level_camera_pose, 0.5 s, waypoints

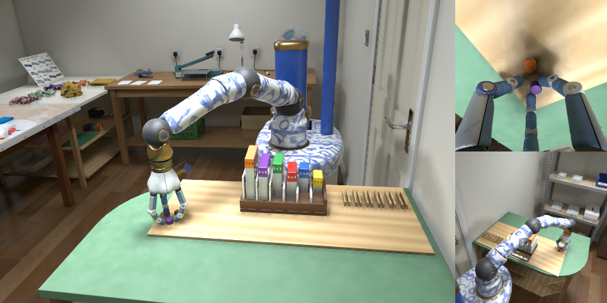R -199 570 928, 0 100 0, 33 0 -94, 29, tips 0 -23 147, 19 11 147, -20 12 147. Base. Camera 596, -2 38 92, 100 5 0
R450642482500600500533500406029t500500500i500500500m500500500 B500500500

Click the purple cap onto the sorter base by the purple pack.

R450642482500600500533500406015t500506498i491495496m509495496
